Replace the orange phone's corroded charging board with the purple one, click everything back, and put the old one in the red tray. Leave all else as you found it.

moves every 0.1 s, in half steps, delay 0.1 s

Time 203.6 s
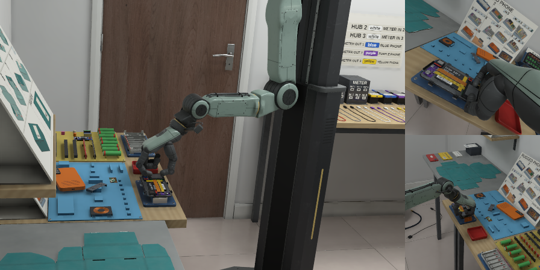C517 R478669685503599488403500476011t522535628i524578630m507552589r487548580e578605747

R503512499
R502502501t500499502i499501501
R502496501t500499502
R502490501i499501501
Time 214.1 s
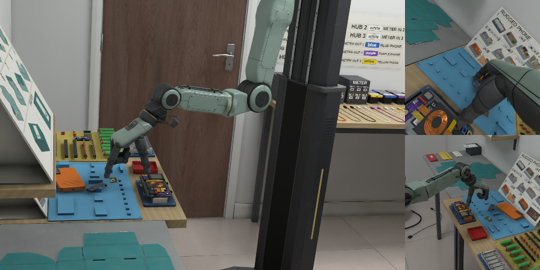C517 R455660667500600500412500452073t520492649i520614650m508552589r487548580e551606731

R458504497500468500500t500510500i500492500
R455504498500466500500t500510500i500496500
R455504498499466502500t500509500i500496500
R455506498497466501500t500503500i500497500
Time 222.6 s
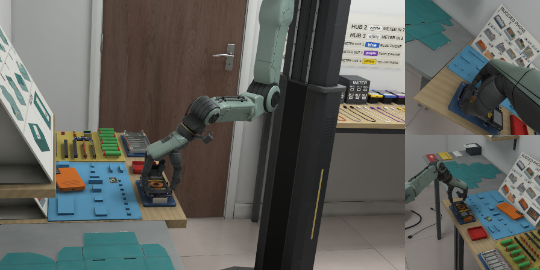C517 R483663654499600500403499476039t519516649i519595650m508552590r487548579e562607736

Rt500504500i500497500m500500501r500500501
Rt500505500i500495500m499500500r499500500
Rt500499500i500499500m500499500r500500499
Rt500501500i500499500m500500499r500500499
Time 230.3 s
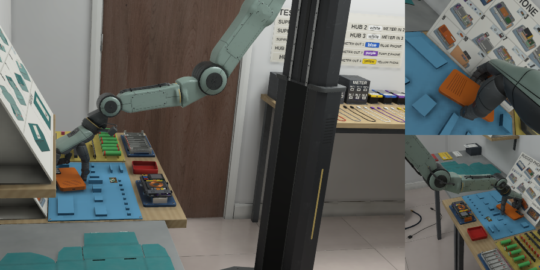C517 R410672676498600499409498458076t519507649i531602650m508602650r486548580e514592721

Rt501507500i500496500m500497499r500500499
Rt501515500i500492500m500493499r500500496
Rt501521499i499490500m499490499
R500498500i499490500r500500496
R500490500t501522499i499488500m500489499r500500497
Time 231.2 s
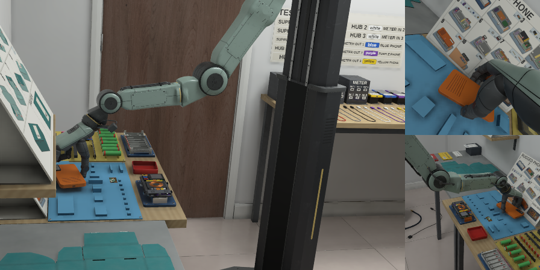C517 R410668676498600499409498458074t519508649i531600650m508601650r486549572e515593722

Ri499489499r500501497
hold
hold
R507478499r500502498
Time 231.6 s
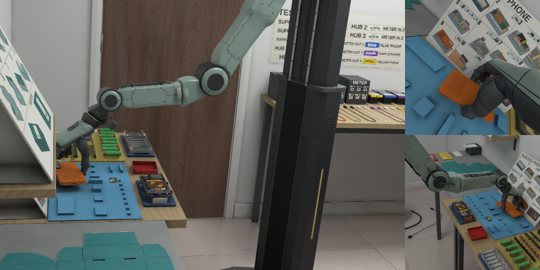C517 R410667676498600499409498458074t519508649i531600650m508601650r486550569e516593722

R517458498
R547460494500504500500
R578472492500506500500
R595486490500508500500
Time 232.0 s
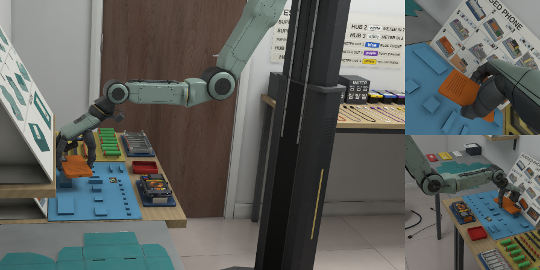C517 R419659675497600499408497460074t519508649i531600650m508601650r486552567e527598724

R601496488501508498500
R603502489501508498500
R603502489501508498500
R604502490501508498500
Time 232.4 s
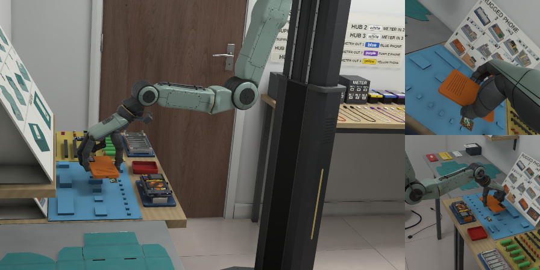C517 R442658673497600499406497466074t519508649i531600650m508601650r486552567e546605729

R605502489501508498500
R605504489499508497500
R604504488499508497500
R598508489501508498500
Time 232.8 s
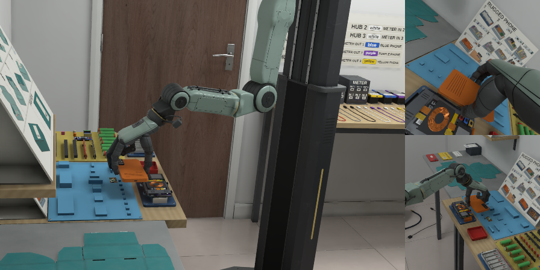C517 R465659671497600499404497473074t519508649i531600650m508601650r486552567e562607737

R588512490501506498500
R563520494499504497500
R532528495
R513520498
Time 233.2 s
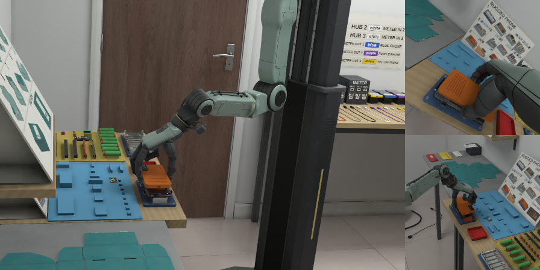C517 R479662670497600500403497476074t519508649i531600650m508601650r486552567e568606743

R503508499
Rt502522498m499490498
hold
hold
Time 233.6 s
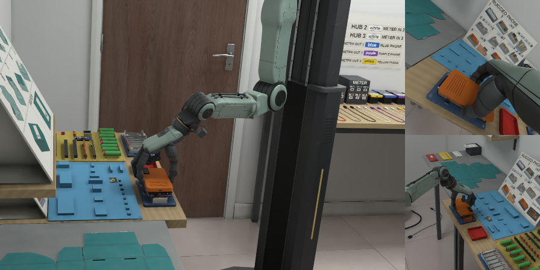C517 R479663670498600500403498476074t519508649i530600650m508601650r486552567e568606743

R500504500
R500510500
R500512500
R500512500
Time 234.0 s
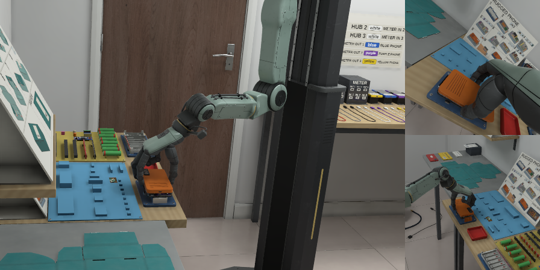C517 R479665670498600500403498476074t520508649i530600650m508600650r486552567e568606743

R500510500
R500510500500502500500t501518500i500491500m500492499
R500506500t500507500i500497500m500497500
Rt500499500i500501500m499500500
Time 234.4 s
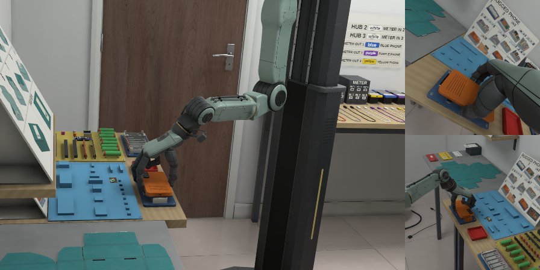C517 R479667670498600500403498477075t519507649i531600650m508601650r486552567e568606743

R503502499m500501500
Ri500501500
Rt501500500i500501500m500501500
Rt501498500i500502500m500502500
Rt501495500i500506500m500507500r500499503
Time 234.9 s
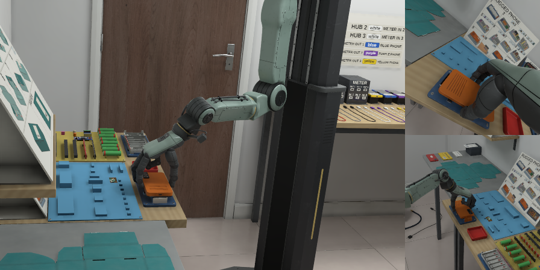C517 R479667670498600500403498477079t520505649i531603650m508603650r486552567e568606743

Rt500496500m500506500r500497507
Rt500499500i500503500m500503500r500497508
R499498502t500502500r500498508
R499486502
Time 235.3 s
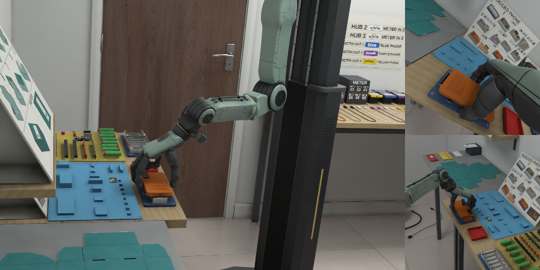C517 R479667670498600500403498477086t520503649i531608650m508609650r487549577e568606743

R502474501r500500503
R512474502500500496500r500500502
R524480507503498490500
R535486511503498486500
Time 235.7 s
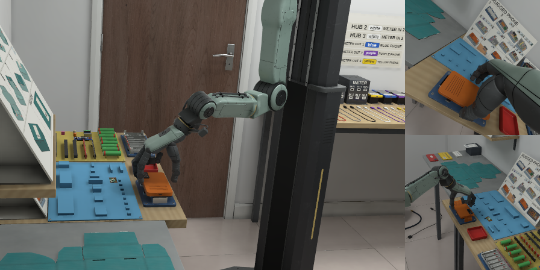C517 R482662671501600500403501476086t520504649i531608650m508609650r487549579e569606744

R541488512504500481500
R537492512505500482500
R530494508503498486500
R519496504
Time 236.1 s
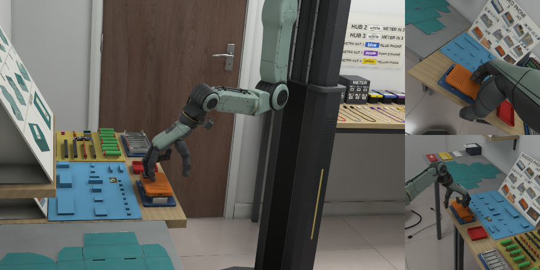C517 R491660674513599503404513476085t520504649i531608650m508608650r487549580e570606745

hold
hold
hold
R497508501501500498500
R497514501
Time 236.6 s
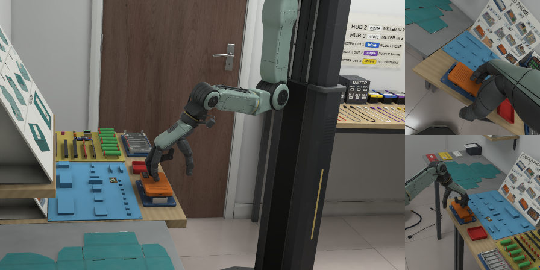C517 R491660674514599503404515476085t520504649i531608650m508608650r487549580e570606745

R498514499
R502516501
R502522501m501502500
R502526501i500502500
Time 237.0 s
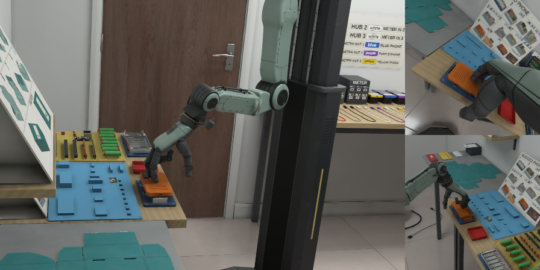C517 R491661674513599503404513476084t520504649i531606650m507606649r487549580e570606745

R503530502503500495500
R503530502i500504500m501504501
R505520503m501505501
R505508503i501506500
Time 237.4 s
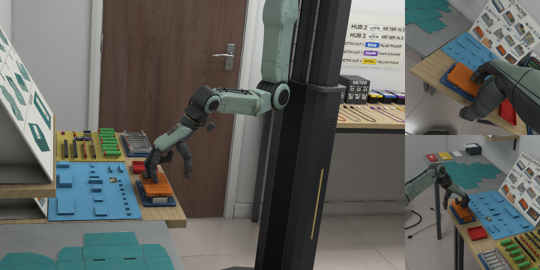C517 R490662673511599502404511476083t520504649i530605650m508606649r487549580e571606746

R502498501m501505501
R500492500i500504500
R500492500i500501500
Ri500498500m499500500
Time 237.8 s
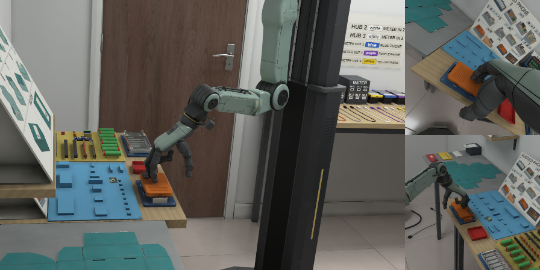C517 R491661674514599504404515476088t520504649i531611650m509611650r487549580e570606745

Rm499498500
Ri500498500m499497500
R499498502
R491492511494500499500
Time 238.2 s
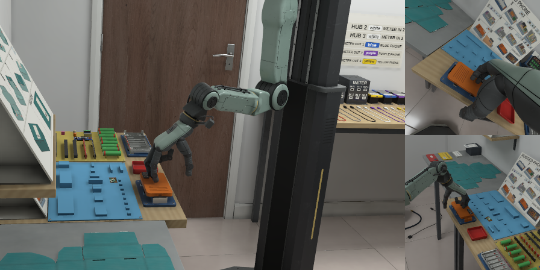C517 R491661674515599504404515476086t520504649i531609650m508609650r487549580e570606745

R483486522488502498500
R473488535482502495500
R466494543478502494500
R470498536480502495500
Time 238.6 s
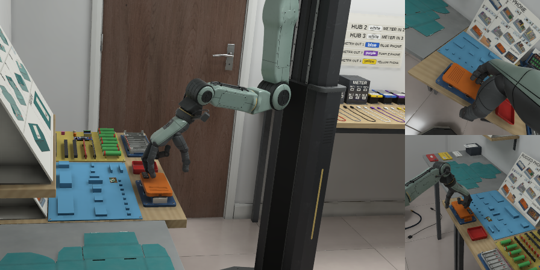C517 R487658679518598493404516475085t520504649i531608650m508608650r487549580e574606745

R479500525488502498500
R489502512494500499500
hold
hold
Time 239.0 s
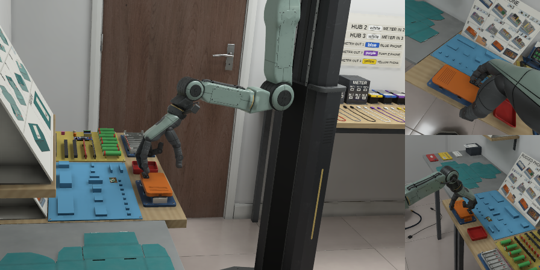C517 R483658683520597484405516474085t520504649i531608650m508608650r487549580e575606745

hold
R502508501501502503500
R502514501
R503516499
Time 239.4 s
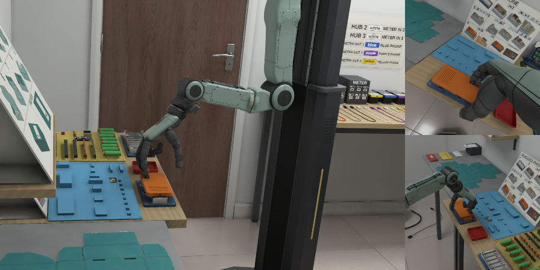C517 R483659683519597484404515475085t520504649i531608650m508608650r487549580e575606745

R503518499
R503522502
R506522501m500502501
R506512501m500504501
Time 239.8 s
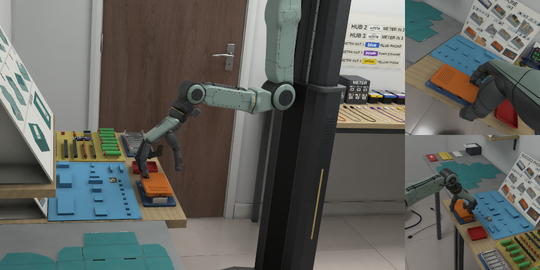C517 R482661683516597484404512475084t520504649i531608650m508606648r487549580e576606745

R504500500m500504502
R503492499
R500486500m500503502
R500488500m500501500
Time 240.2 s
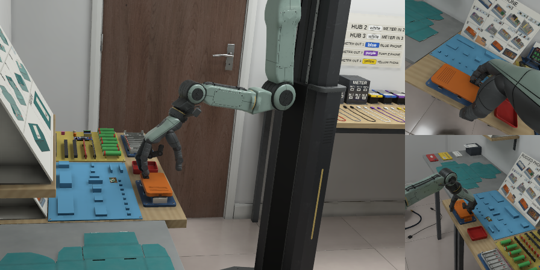C517 R483659683518597484404514475086t520504649i531608650m508609650r487549580e576606745

Rm500499500
Rm500498499
hold
R496498500502500501500
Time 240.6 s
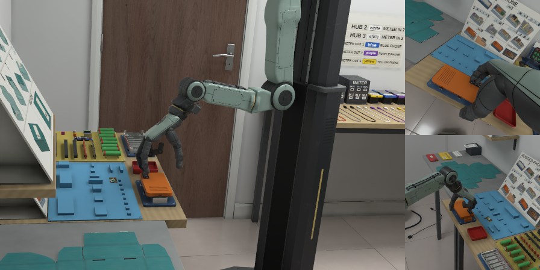C517 R483658683519597484404514475086t520504649i531608650m508609650r487549580e575606745

R482490499504500505500
R465482496508500509500
R443486495515498518500
R430494494519498523500
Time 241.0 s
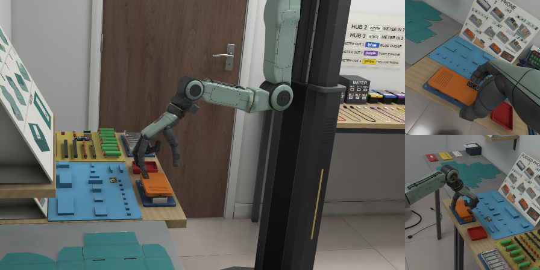C517 R477656683513599489404510475085t520504649i531608650m508608650r487549580e571606743

R438498495516500521500
R458500497511500513500
R479500500507500508500
hold
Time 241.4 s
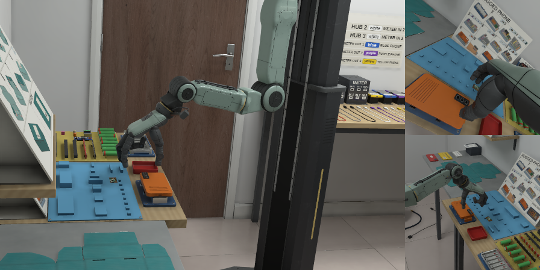C517 R465656682501600500403501475085t520504649i531608650m508608650r487549580e565607740

hold
R500500500
Rt499498500i498502500m499493499
Rt500493501i495508501m498470488
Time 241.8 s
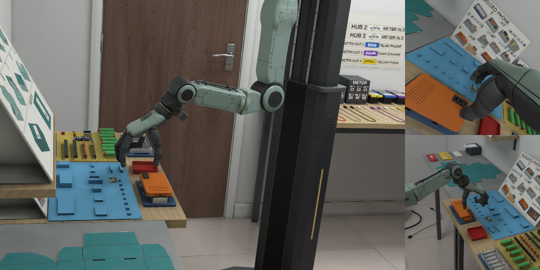C517 R465656683500600500403500475085t520504649i531608650m508608650r487549580e565607740

Rt500487500i493513500m498453467
Rt500486498i492512498m500458450
Rt500491498i495507498m499477457
hold
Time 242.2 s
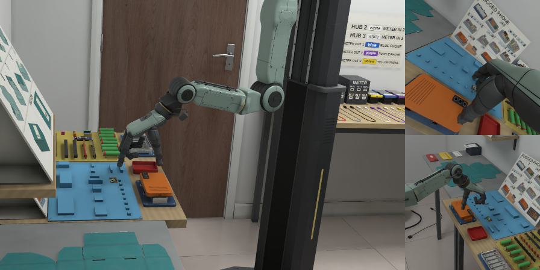C517 R465656683500600500403500475081t520490648i524622650m506556606r487549580e565607740

Ri497502500m501498492
Rm501499496
hold
Rt500506501i500498500m500500499
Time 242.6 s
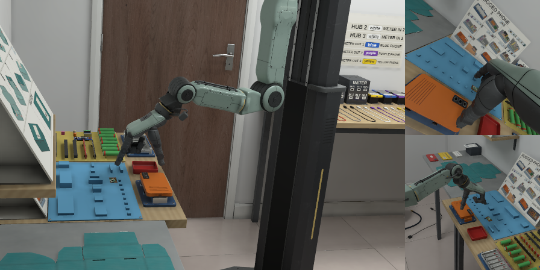C517 R465656683500600500403500476083t519487647i520625648m508552590r487549580e565607740

R494502503498500499500t500510501i500496501
R486502508t500512501i500494501
R483502509498502499500t500511500i500494500
R485504510498502499500t500510500i500494499
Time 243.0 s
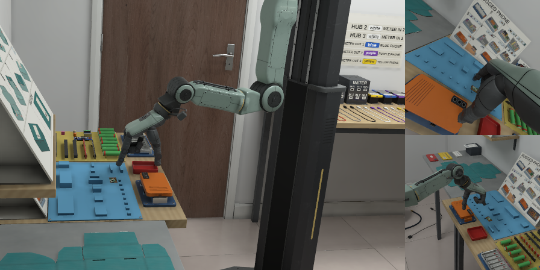C517 R463656684500600499403500476066t520499649i520614651m508552590r487549580e564607739

R485504510498502499500t500510500
R485504510498502499500t500509497i500499498
R486502508t500511490i499497499
R486502508498500499500t502511484i500493500
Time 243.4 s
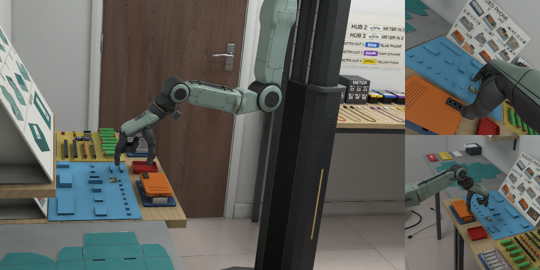C517 R460657686501600498403501477050t520512647i520609650m508552590r487549580e563607738

R485502510498502499500t502507486i500490495
R485504510498502499500t502506490i501490489
R486504508t501507495i502491485
R485502510497502501500t500509498i502492486
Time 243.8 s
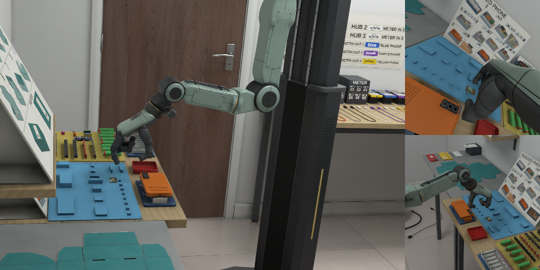C517 R456658687502600497403502478032t522523630i520595642m508552590r487549580e561607737

R483502509t500510499i502491491
R484504507498502499500t500505499i501490496
R485502510i501490499
R485502510498500499500t500501500i501490500
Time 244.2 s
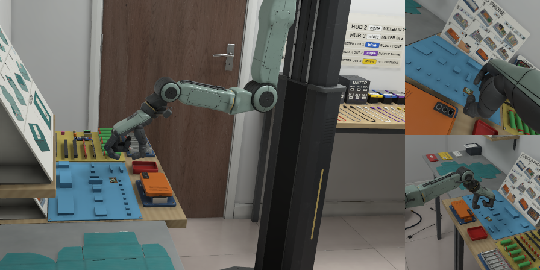C517 R452658690503600495402502479016t522533628i523582630m508552590r487549580e558606737

R486504508497500498500t500504500i501490500
R486504508498502499500t500507500i501495500
R485502510498502499500t500508500i501495500
R485502510t500498499i500498499m500500499
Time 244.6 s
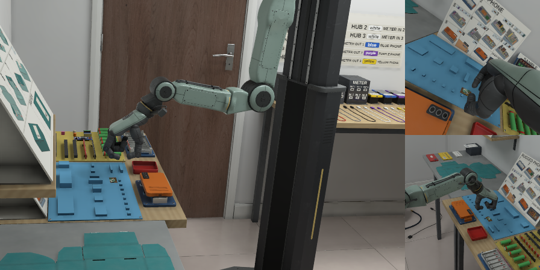C517 R450659691504600493402502480006t522538628i524574630m508552590r487549580e556606736

R485504510498502499500t501501498i501493497m500500497r500500497
R486506508t500498500i500498500m501500500r500500501
R486506508497502501500t500502501m500500501r500500501
R486506508t499503502
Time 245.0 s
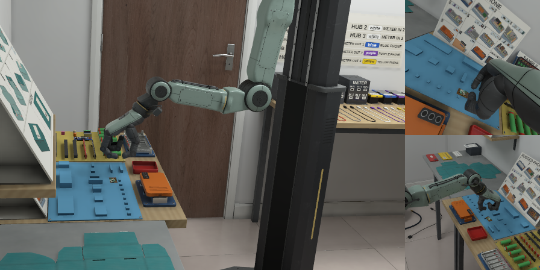C517 R446660693504600491402503481003t523539628i524569630m508552589r487548580e554606736

R486508508t500502500i500498500
R486508508498502499500t500507497i501493497m500500497r500500497
R489510507t500501499i500501500m500500501r500499500
R490514506t500500501m500500501r500500501
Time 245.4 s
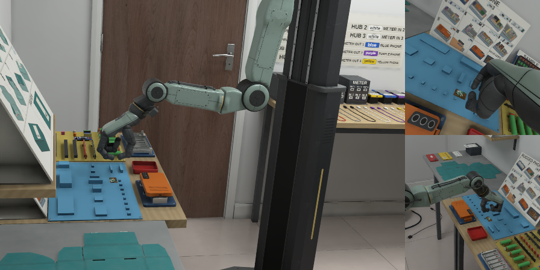C517 R443662695505599490402503482000t522544627i525566629m508552588r487549578e552606735

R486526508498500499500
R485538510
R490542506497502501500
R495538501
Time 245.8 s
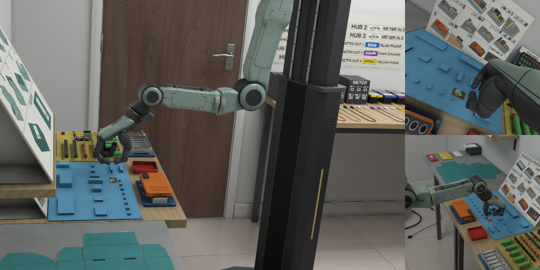C517 R440668696506599489402503482000t522542629i524570630m508552589r486549580e549605735

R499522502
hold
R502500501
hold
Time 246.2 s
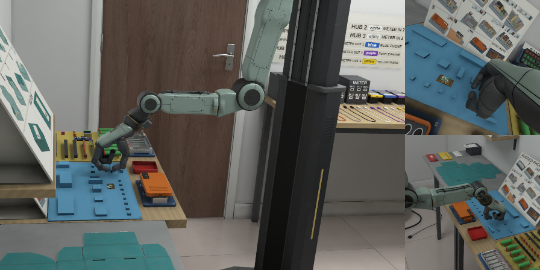C517 R440672697505599488402503483000t522542629i524570630m508552589r486549580e549605735

R499500497
R500500484
R500500468
R501500454
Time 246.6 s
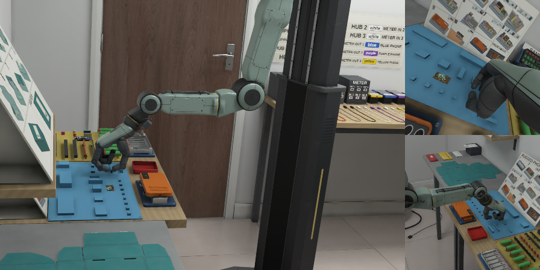C517 R440672694505599488402503483000t522542629i524570630m508552589r486549580e548605734

R500500447
R501500454
R502500469
R501500487
